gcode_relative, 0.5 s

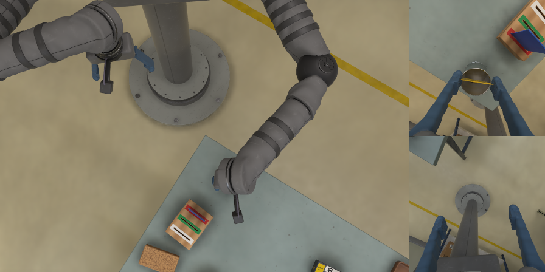R 327 -94 299, 0 0 -100, 8 -100 0, 124. L 633 161 111, 5 -1 -100, -17 -99 0, 59. Camera 670 85 1277, -16 1 -99, 8 100 0

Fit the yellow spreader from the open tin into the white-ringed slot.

T2 G91 G1 X-7.1 Y-6.4 Z83.8 A-3.4 B-16.5 C-1.5 S48.7
